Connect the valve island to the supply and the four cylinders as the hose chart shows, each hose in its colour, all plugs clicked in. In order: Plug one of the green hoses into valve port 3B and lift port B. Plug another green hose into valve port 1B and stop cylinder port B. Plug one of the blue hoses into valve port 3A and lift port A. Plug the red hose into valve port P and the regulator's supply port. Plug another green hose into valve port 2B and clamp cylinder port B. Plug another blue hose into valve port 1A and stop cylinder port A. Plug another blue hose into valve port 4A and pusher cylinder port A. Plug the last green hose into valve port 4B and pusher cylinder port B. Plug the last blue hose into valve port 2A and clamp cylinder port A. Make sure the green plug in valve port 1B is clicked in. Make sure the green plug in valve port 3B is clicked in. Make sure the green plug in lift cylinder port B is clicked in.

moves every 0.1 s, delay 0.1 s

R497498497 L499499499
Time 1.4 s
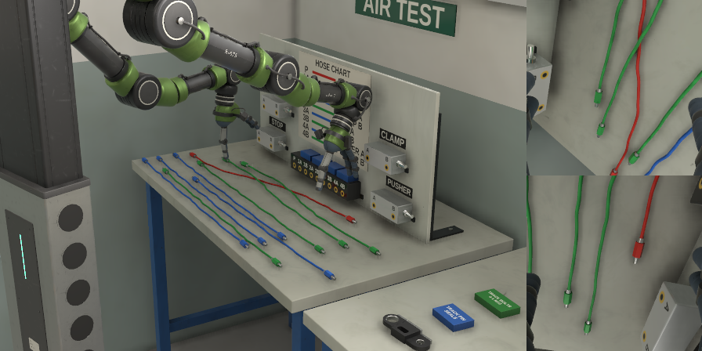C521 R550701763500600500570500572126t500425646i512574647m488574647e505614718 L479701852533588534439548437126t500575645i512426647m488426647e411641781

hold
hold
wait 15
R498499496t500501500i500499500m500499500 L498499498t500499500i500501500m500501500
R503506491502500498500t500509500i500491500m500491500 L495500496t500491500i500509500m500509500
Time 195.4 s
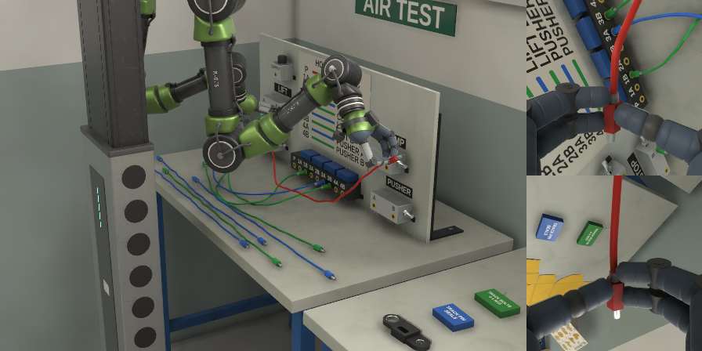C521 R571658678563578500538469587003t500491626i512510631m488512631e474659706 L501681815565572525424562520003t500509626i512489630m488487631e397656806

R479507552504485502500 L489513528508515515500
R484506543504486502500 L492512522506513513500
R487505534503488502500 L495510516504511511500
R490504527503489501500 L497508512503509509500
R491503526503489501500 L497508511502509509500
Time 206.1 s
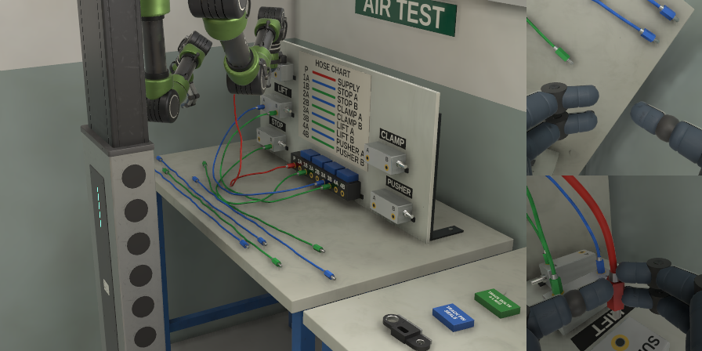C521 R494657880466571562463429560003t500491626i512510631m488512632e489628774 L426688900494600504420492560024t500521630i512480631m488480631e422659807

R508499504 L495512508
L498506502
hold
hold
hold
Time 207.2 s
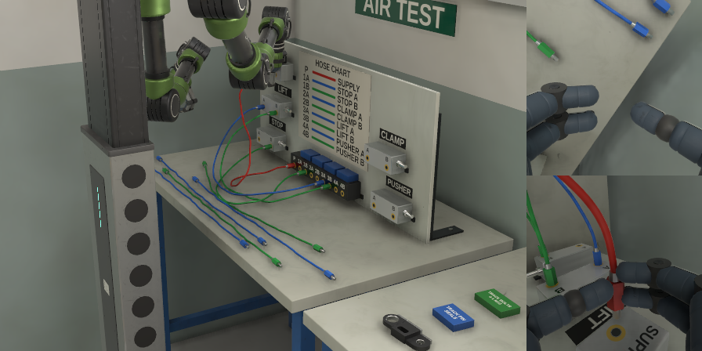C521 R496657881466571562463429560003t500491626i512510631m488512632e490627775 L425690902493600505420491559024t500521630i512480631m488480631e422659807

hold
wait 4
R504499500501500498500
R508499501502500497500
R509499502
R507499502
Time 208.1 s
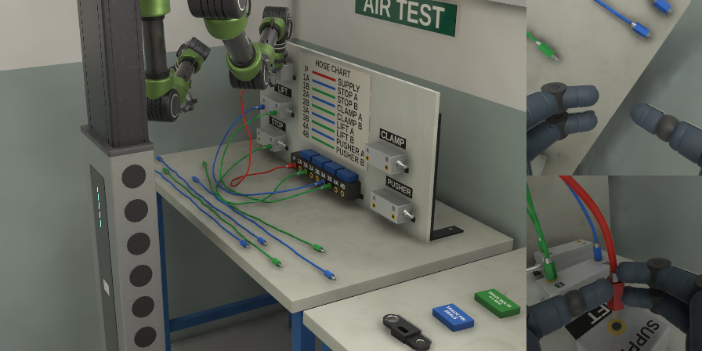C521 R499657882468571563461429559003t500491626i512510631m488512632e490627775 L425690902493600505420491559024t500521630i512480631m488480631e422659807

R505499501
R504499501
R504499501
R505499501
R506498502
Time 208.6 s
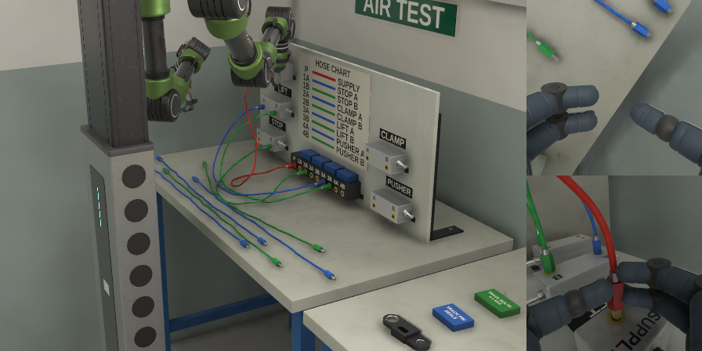C521 R501657883468571563461429559003t500491626i512510631m488512632e491625776 L425690902493600505420491559024t500521630i512480631m488480631e422659807

R507498502
R509498503
R511498504
R511498504
R512497505
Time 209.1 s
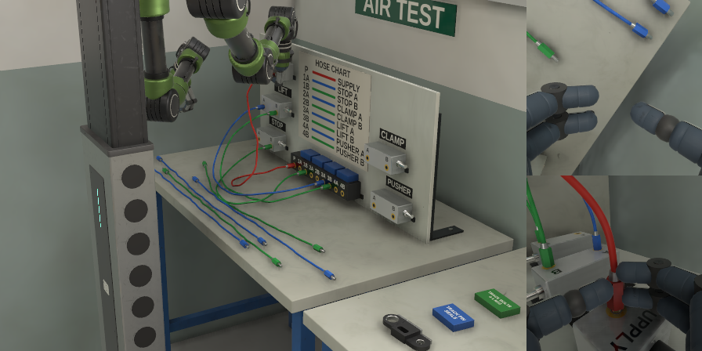C521 R503657884468571563461429559003t500491626i512510631m488512632e493623778 L425690902493600505420491559024t500521630i512480631m488480631e422659807

R512497505501501499500
R512497505
hold
R507498503
R504498501
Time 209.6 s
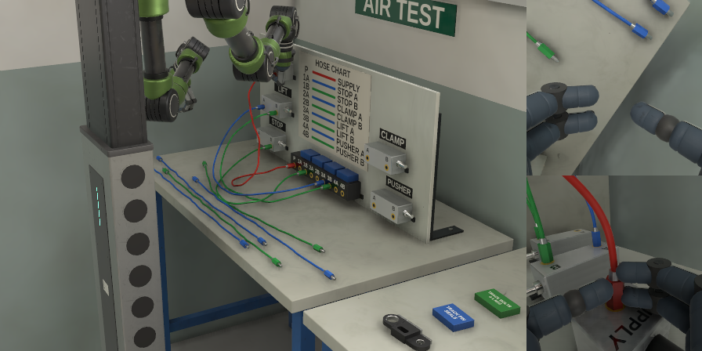C521 R504657885468571563461430559003t500490626i512510631m488512632e493622778 L425690901493600505420491559024t500521630i512480631m488480631e422659807

R500498499
R498499498
R497499497
hold
hold
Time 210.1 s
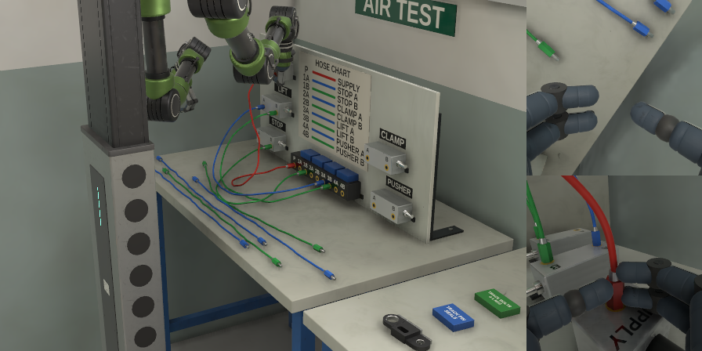C521 R504657885469570564461429559003t500490626i512510631m488512632e493624777 L426690902493600505420491559024t500521630i512480631m488480631e423659808

hold
hold
L499499498
L498499497
hold
hold
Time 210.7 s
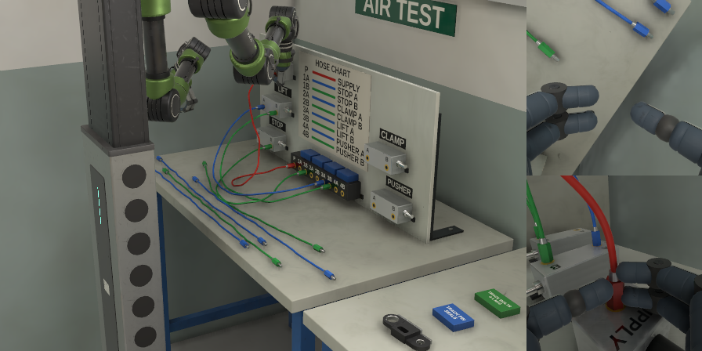C521 R504657884469570564461429559003t500490626i512510631m488512632e493624777 L425690902493600505420491559024t500521630i512480631m488480631e422659807

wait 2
Rt500513492i500488492m500486491
R498499498t500504497i500496496m500494495
R498499497t500493502i500506499m500504498
R497499497t500489503i500510500m500508499
R497497495t500487504i500511501m500509499 L500500498500499500500
R497495492i500507501m500507500 L501501497
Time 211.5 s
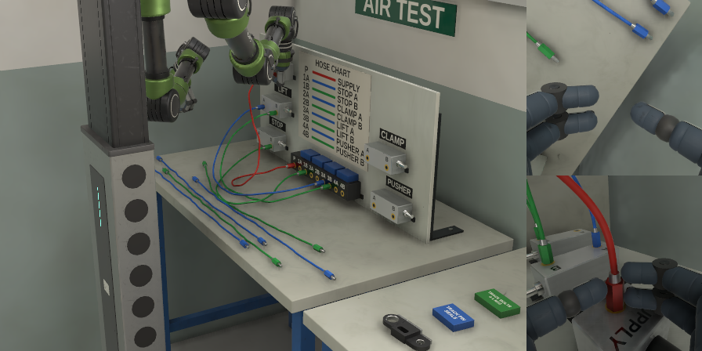C521 R503656884469570564461429559019t500481629i512518630m488518631e492624777 L425690901493600505420491559024t500521630i512480631m488480631e422659807

R494491483t500497501i500502500m500503500 L503503496500497499500
R490490473 L505505494500496499500
R484493459501500500500m500499500 L506507493500495498500
R479499448503500499500 L506507492500494498500
R479508440505502499500 L506507493501494498500
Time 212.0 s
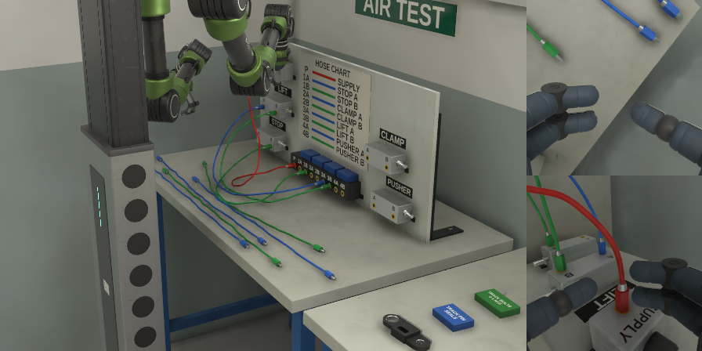C521 R497654869470569565461428558025t500478630i512520630m488520630e489635768 L427693899495600505416493553024t500521630i512480631m488480631e422659806

R481515437506504499500 L507507493501493498500
R486520436505507499500 L507507493500493498500
R490522437504510500500 L507507493500493498500
R493523439502513501500 L506507494500493497500
R496522440501514501500 L506507494500493497500
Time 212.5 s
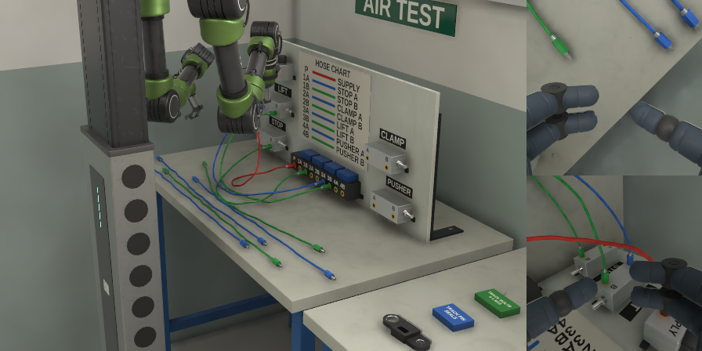C521 R493662845478565572467425558024t500478630i512520630m488520630e482652740 L430696897497600505411495545024t500521630i512480631m488480631e422659806

R499521441500515502500 L506507494500492497500
R502520441499516502500 L506507493500492498500
R504519442499517502500 L506506493501493498500
R506518443498517502500 L506506493501493498500
R508517444498517503500 L505506494500493498500
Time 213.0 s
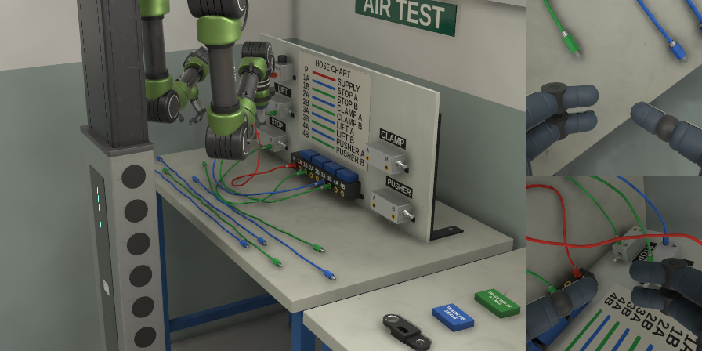C521 R494671820495566575484425564024t500478630i512520630m488520630e476659714 L433700895500600505406498535024t500521630i512480631m488480631e422659805

R510516444497518503500 L505506494500493498500
R511515445497518503500 L505506494500493497500
R512514446497518502500 L506506494500492497500
R514512447497518502500 L505506494500492497500
R516511448497518502500 L505506494500492498500
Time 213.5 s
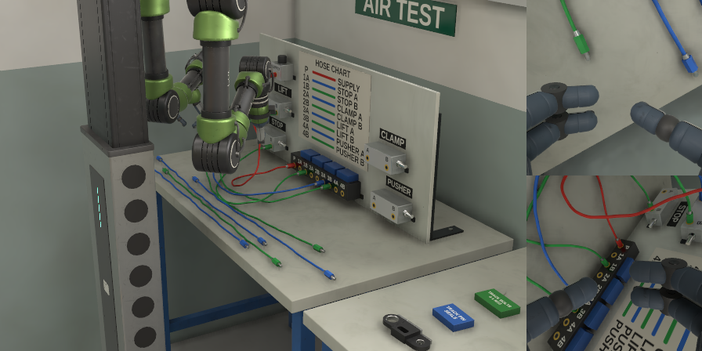C521 R501678795513569571507428569024t500478630i512520630m488520630e470658693 L436703892503600505403502523024t500521630i512480631m488480631e422659805

R519510449496519502500 L505506494501493498500
R521510451496519501500 L505506495501493498500
R525510453496519501500 L505506495500493498500
R529511455496519500500 L505507495500493497500
R532511456495519500500 L505507494500493497500
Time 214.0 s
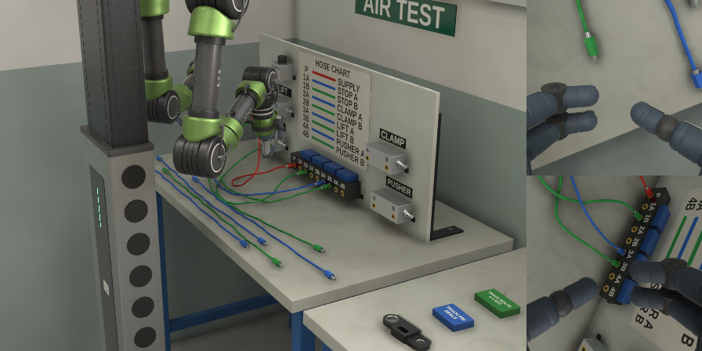C521 R511682776529573562526432568024t500478630i512520630m488520630e460654680 L438706891506600506401505513024t500521630i512480631m488480631e422659805

R532511456495519500500 L505507494500493498500
R531511454494519500500 L505507494500492498500
R529512453493519500500 L506507494500492498500
R528514452493519500500 L506507494500493497500
R527516452492519501500 L506507494500493497500
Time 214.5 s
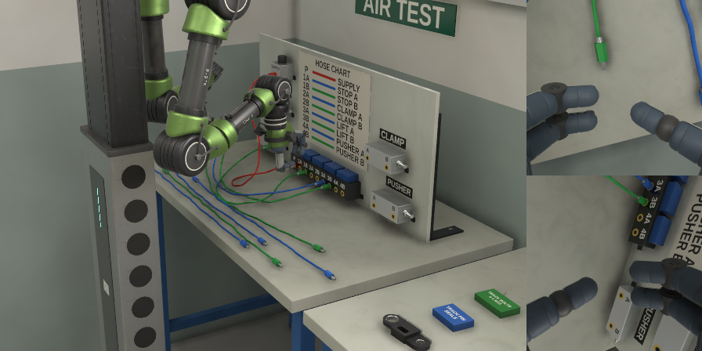C521 R525687756544578545545438564024t500478630i512520630m488520630e450652681 L441709888508599507400508502024t500521630i512480631m488480631e422659804

R525518450491518502500 L505508494500493498500
R522521449491517503500 L506508494500493498500
R520526448490517505500 L506508494500493498500
R518531449490516507500 L506508494500493498500
R512538452489514509500 L506509494500494498500
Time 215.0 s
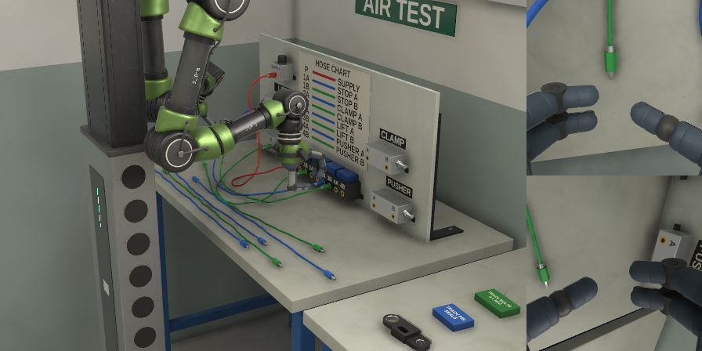C521 R535697734548585523564449557024t500478630i512520630m488520630e444653690 L444713886510599509401511491024t500521630i512480631m488480631e421659804

R505544457490511511500 L506509494501494498500
R499543467491507511500 L505508495501495498500
R495538477494504511500 L504506495500496498500
R494527487496501508500 L503504497500497499500
R495517494498501505500 L501503498
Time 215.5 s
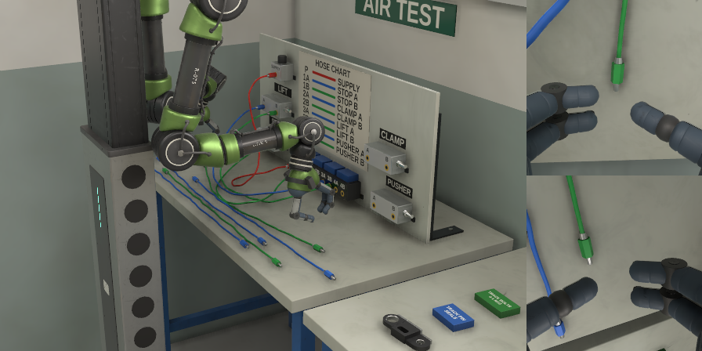C521 R535715720535593508577467555024t500478630i512520630m488520630e447655697 L446716884512599510402514484024t500521630i512480631m488480631e421659803

R497508498499500503500
L500501499
L500500499
hold
hold
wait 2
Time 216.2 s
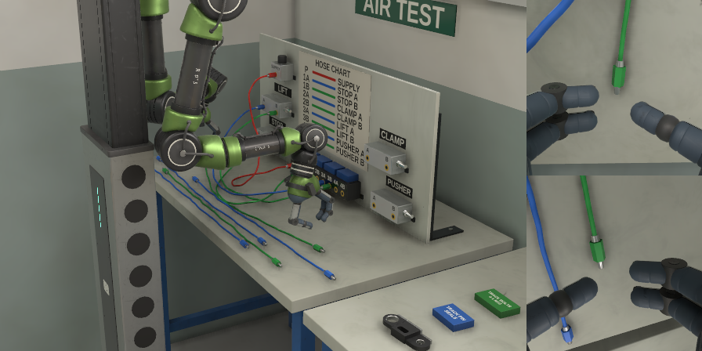C521 R534717720533594507577469555024t500478630i512520630m488520630e448655697 L446717884512599510402514484024t500521630i512480631m488480631e421659803

R500500500 L500500501
hold
hold
R499500500
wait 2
R499509500498499503500 L500509498
R500519502497498507500 L501518498500499499500
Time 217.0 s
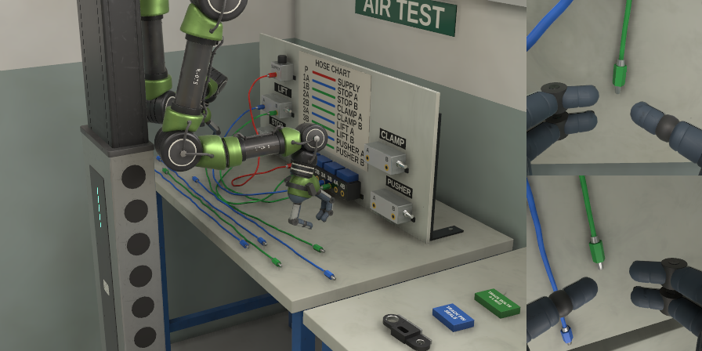C521 R534717720533594507577469555024t500478630i512520630m488520630e448655697 L446717884512599510402514484024t500521630i512480631m488480631e421659803

R500526503497498509500 L502526497
R500528503497498509500 L502528498
R500528502497498509500 L501528498500499500500
R500527501497498509500 L500527499
R499523500 L500523499
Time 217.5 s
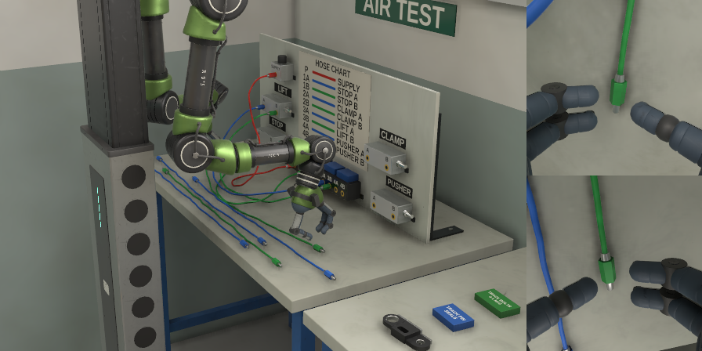C521 R534728721520598503579482559024t500478630i512520630m488520630e458657700 L447728884512599510403514482024t500521630i512480631m488480631e422659804

R499518499499499503500 L499519499
R499513499 L499513499
R500509499 L499509499
R500505499
L500503499
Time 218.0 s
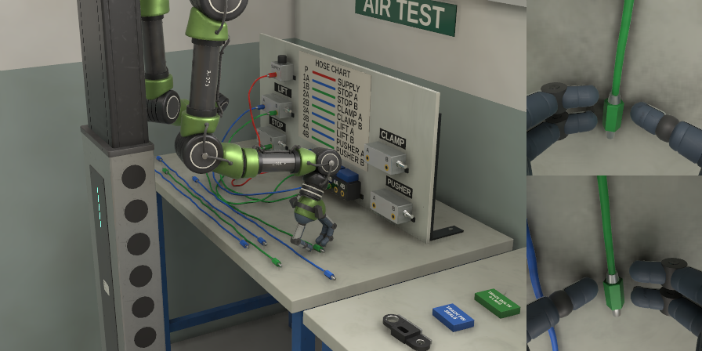C521 R534735721516599502579486560023t500479629i512520630m488520630e460658701 L447735884512599510403514482024t500521629i512480631m488480631e422659805

R500503500
hold
hold
Rt500503501i500495500m500495500 Lt500497501i500505500m500505500
hold
Rt500503501i500495500 Lt500497501i500505500m500505500
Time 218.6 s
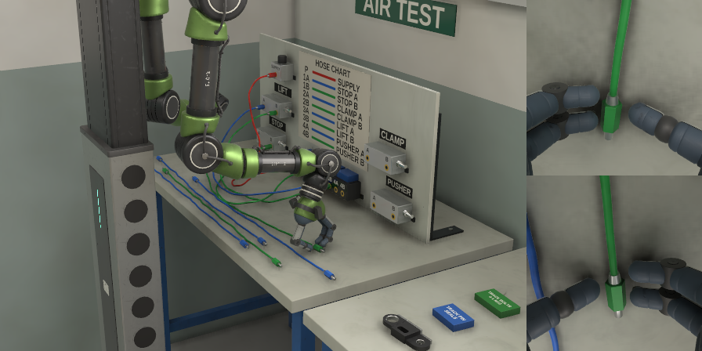C521 R534735721516599502579486560017t500483628i512517631m488517630e460658701 L447735884512599510403514482018t500518628i512483631m488483631e422659805

Rt500503501i500495500m500495500 Lt500497501i500505500m500505500
Rt500503502i500495500m500495500 Lt500497501i500505500m500505500
Rt500503502i500495500m500495500 Lt500497502i500505500m500505500
Rt500498502i500495500m500501500 Lt500502502i500505500m500500499
Rt500497501i500495500m500501500 Li500502500m500500499
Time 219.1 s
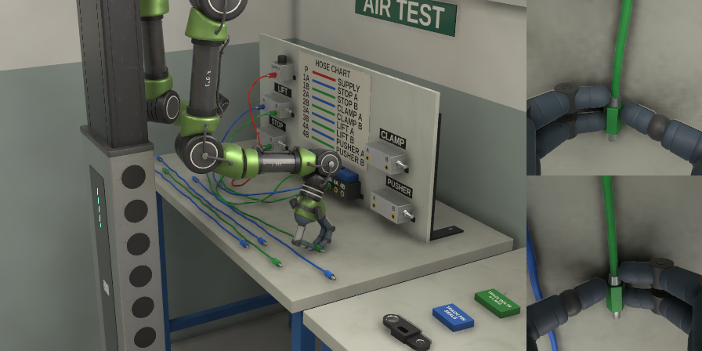C521 R534735721516599502579486560008t500486629i512511631m488513631e460658701 L447735884512599510403514482009t500514629i512489631m488487631e422659805

Rt500503499i500497498m500496498 Lt500498499i500502498m500504498
hold
Lt500497499m500504499
hold
Lm500502499
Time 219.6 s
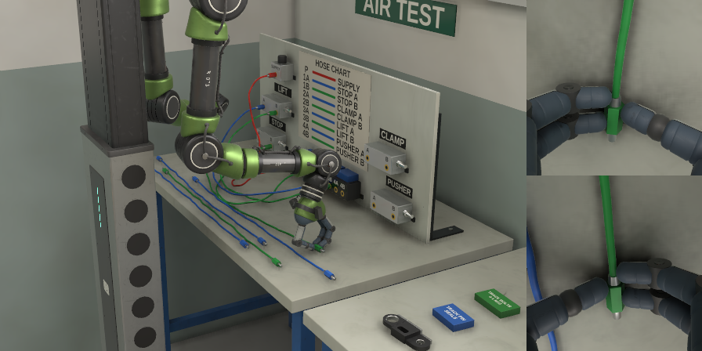C521 R534735721516599502579486560007t500487628i512510630m488512630e460658701 L447735884512599510403514482008t500514628i512489630m488488630e422659805

hold
R500500499 L500499499
R500497499 L500497499
R500496499 L500495499
hold
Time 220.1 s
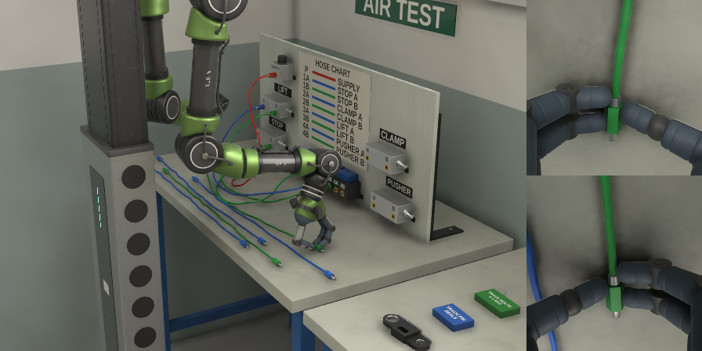C521 R534735721516599502579486560008t500486629i512510630m488512630e460658701 L447735884513599510403514482007t500513628i512489630m488488630e422659805

hold
Lt500497499i500502500m500503500
Lt500497498m500503499
Lt500496498m500504499
R499497500 L499497500t500495498i500503499m500505498
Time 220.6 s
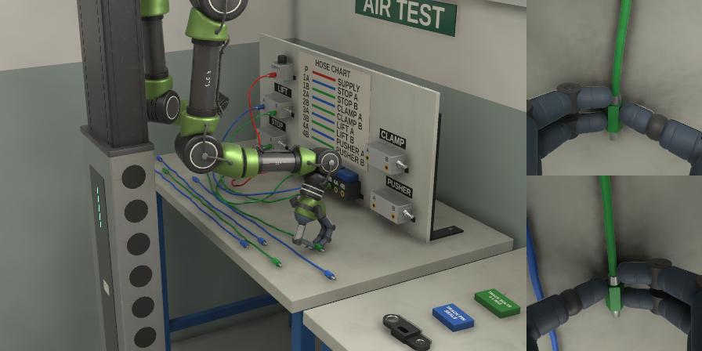C521 R534734721516599502579486560008t500486629i512510630m488512630e460658701 L447734884513599510403514482006t500512628i512490630m488488631e422659805

R499491500 L499491500i500504498
R499485500501500497500 L498484498501500500500t500495498i500505498m500506497
R499480500501500495500 L495480496502500500500t500495497m500507496
R498475501500501491500 L494474493506500501500t500494496i500506497
R498469503498501488500 L494468491511500502500t500493496m500508496
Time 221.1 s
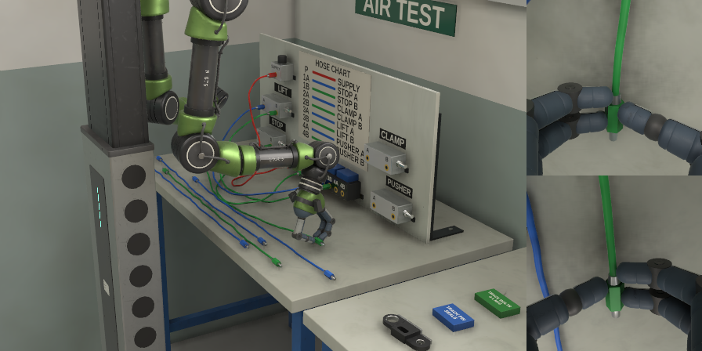C521 R534727721523597502578480560008t500486629i512510630m488512630e456657699 L446726883512598514403514483004t500511627i512490631m488488631e420659801

R499465505496501484500 L496464490516500503500i500507496
R499464506495502483500 L497463490519500503500
R500463508495502482500 L498462490519500503500
R501461510496503481500 L497460488517500503500t500492496i500508496m500509495
R503459511498503481500 L496457486513500503500
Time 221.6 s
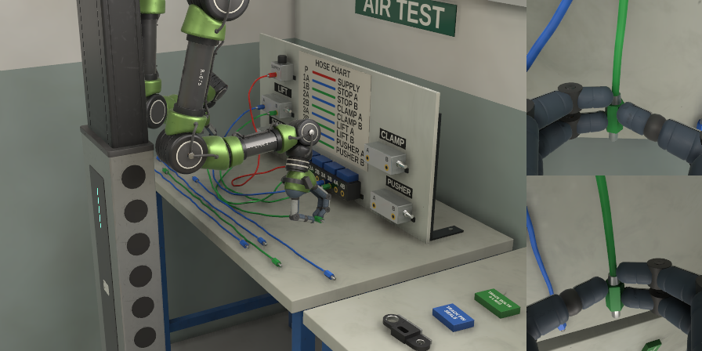C521 R535712724545589495573466559008t500486629i512510630m488512630e450655691 L445712879508593537402514486004t500511627i512490631m488489631e412657788

R504459512502503483500 L495456484t500491495i500509495m500510494
R505460512505501486500 L499454483503500500500
R506462512507499490500 L505452481502501498500
R506465510506494494500 L514452481502505496500t500490494i500510494m500512493
R506470507503487496500 L523455481503511494500
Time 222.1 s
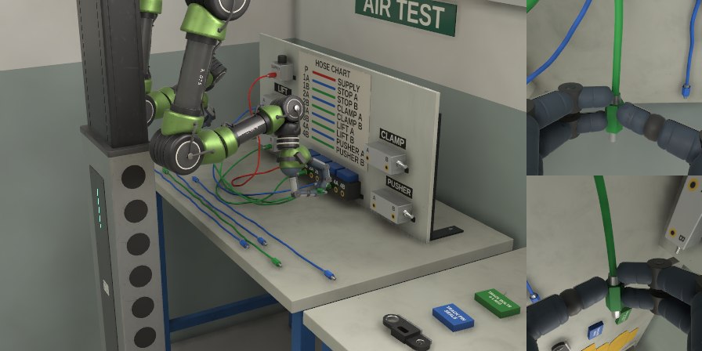C521 R537695730561579500565449557008t500486629i512510630m488512630e449653685 L446691872509589544402515489004t500510627i512490631m488489632e405656784

R504475503499482498500 L527460478502516493500
R503480500496479500500 L525466473501519494500t500489493i500511493m500513492
R501484499494479502500 L523470468501520494500
R501487497493479503500t500503498i500498499m500496498 L524474466501520494500t500488492i500512492
R499489497492480504500t500504498i500497499 L533477468501520492500
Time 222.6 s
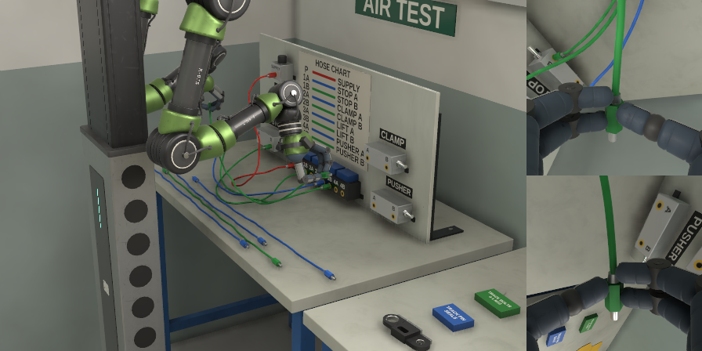C521 R539686730559580514546453575006t500487629i512510630m488512630e447653686 L458676860528587542404524515003t500510627i512490631m488489632e396653783

R498491496492480504500 L545481472501520491500t500487491i500513492m500514491
R498492495492480505500t500505498i500496498m500495498 L552484474500519491500
R499493495492480506500 L552486473500519492500
R500494496492480507500t500506497i500495497m500494497 L547489470499519493500t500486490i500514491m500515490
R502494497492480508500m500493497 L541492467498520495500
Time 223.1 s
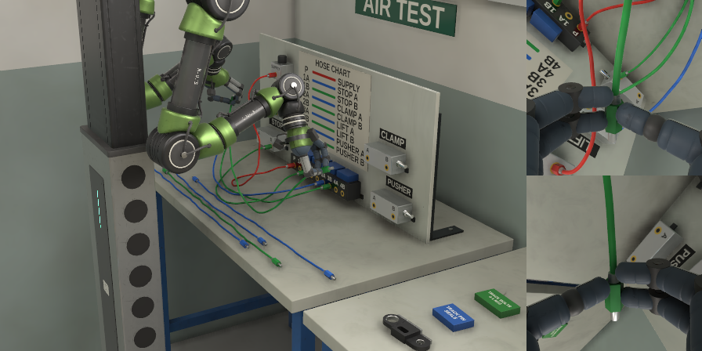C521 R538683729545587521521467592005t500488628i512510630m488512631e447653688 L480669846550581530417535544003t500510627i512490631m488488632e395655792

R504495498493480509500t500506497i500494497 L536496465498520497500
R505496498494480509500 L534500465497520499500
R507497499495480509500t500508496i500493497m500492496 L531504466497519501500
R509498500496480510500 L528507466497519502500
R512499502497481510500t500509495i500492496m500491495 L524511466497519504500
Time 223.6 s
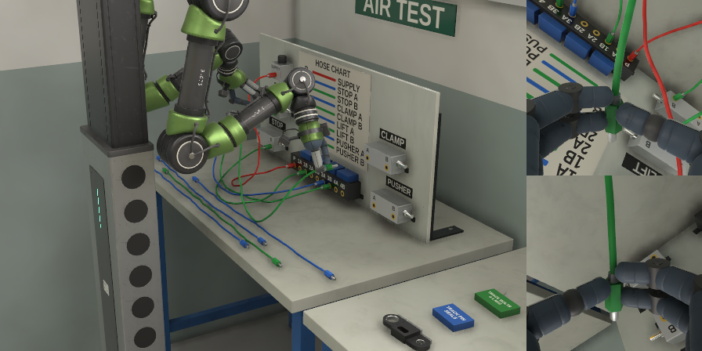C521 R540681728527593524499476597004t500489628i512509631m488511631e453656695 L493669832556582513431537563003t500510626i512490631m488488632e399656799

R513500503498481510500 L521516467497519506500
R514501504498481509500t500509494i500491494m500490494 L518521469496519507500
R515501504499481508500 L517525471496519507500
R516502504500481507500 L518529475495518506500
R517502505500482506500t500510494i500490493m500488493 L521533480494517506500
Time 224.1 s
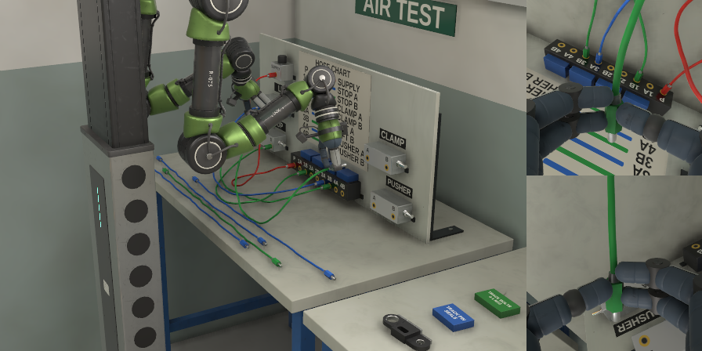C521 R546682730507596527474476594003t500490627i512510631m488512632e464658702 L502679819548587494448534578003t500510626i512490631m488488632e405658802

R518503507500483505500 L523538486493516506500
R519503508500484505500 L526543492491516508500
R521504510500485504500t500511493i500489493m500487492 L528547497490514509500
R523504511500487504500 L530550502490512511500
R525505512499490504500t500512492i500488492 L531552506491509512500
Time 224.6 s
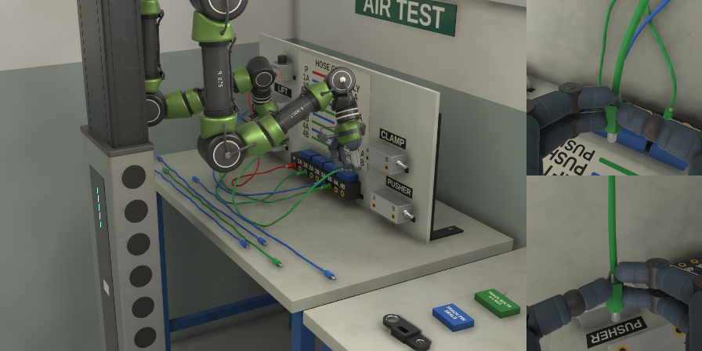C521 R555684734493596527454473585003t500490627i512510631m488512632e476659707 L514698815533590473461539583003t500510626i512490631m488488632e418659803

R527506514498494504500 L531554510493505512500
R528508516t500513492i500487492m500486492 L529552511495502509500
R528509517499500502500 L527548512497500506500
R525508515t500514491i500486491m500485491 L522539510
R521506513 L517529509
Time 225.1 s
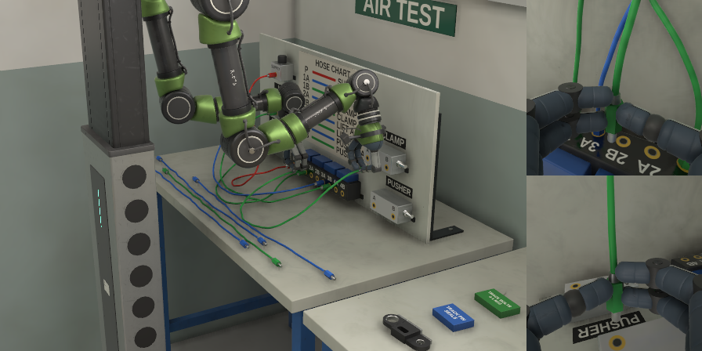C521 R567688741487596524452473583003t500490627i512510631m488512632e489658712 L526720819520591464460541582003t500510626i512490631m488488632e438658807

R515504509 L511520506
R509502506t500515490m500484490 L507512504
R505501503 L504506502
hold
hold
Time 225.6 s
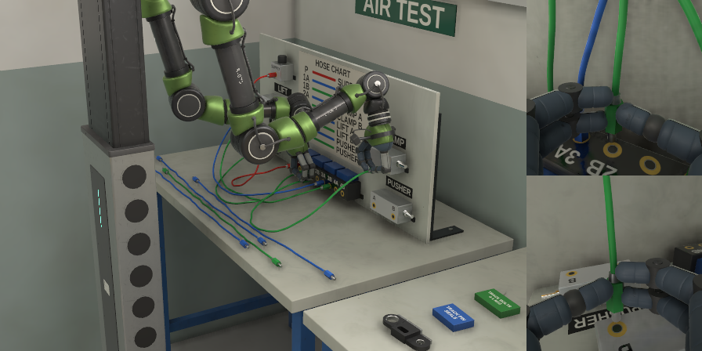C521 R572689743487596524452473583003t500490627i512510631m488512632e494657714 L530726821520591464460541582003t500510626i512490631m488488632e442657808

hold
R501499501499497502500 L502500502499501501500
R503499502498495504500 L504501503499501503500
R505499502498495504500 L505500504
R505499503 L505500504
R504499502 L504500503
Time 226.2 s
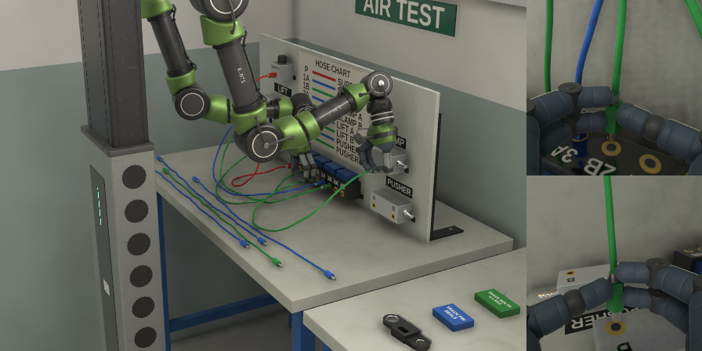C521 R573689744482596522449472581003t500490627i512510631m488512632e497656716 L532726822517591463459541582003t500510626i512490631m488488632e446656809

R503498502 L504499502
R503498502 L504498502
R504498503 L504498503
R506499503 L505499503
R507499504 L506499504
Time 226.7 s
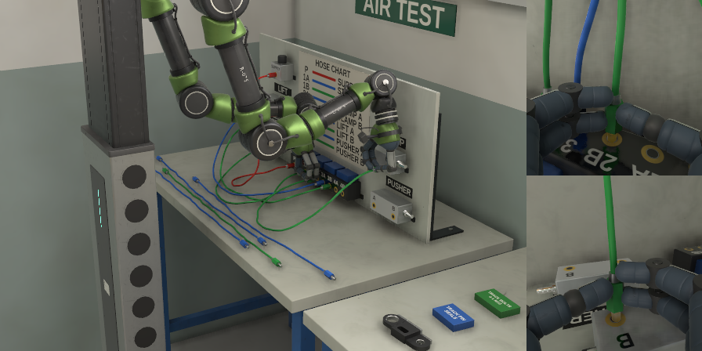C521 R575689745482596521449472581003t500490627i512510631m488511632e499655716 L534726823517591463459540582003t500510626i512490631m488488632e448655809

R508499505 L509499505
R510498506 L511498506
R511498506 L512498507
R512498507 L512498507
R512498507 L512498507
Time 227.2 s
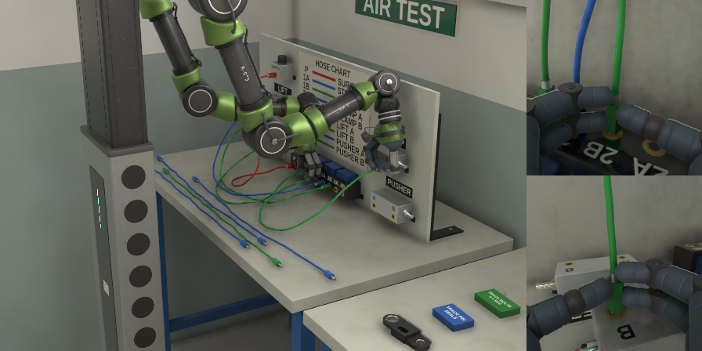C521 R577689746481596521449472581003t500490627i512510631m488512632e502654718 L535726824516592463459540582003t500510626i512490631m488488632e452654810

R512498507 L513498507
Rt500515489i500485490
R507498504 L508498504
R503498502 L504498502
R499499500 L500499500
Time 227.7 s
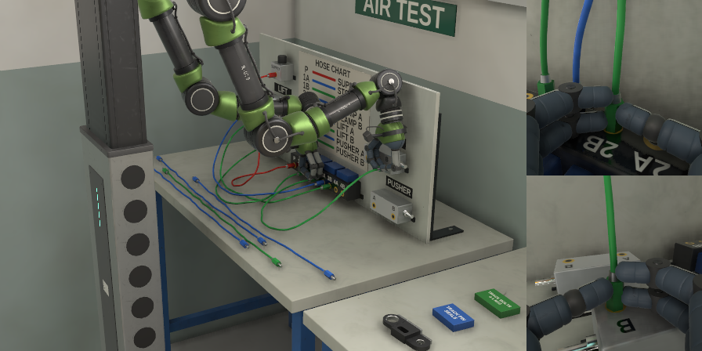C521 R578689746481596521449472581003t500490627i512510631m488511632e503654718 L536726825517592464459540582003t500510626i512490631m488488632e452653811

R498499499 L498499499
R497500499 L497500499
R497500499 L497500499
hold
hold
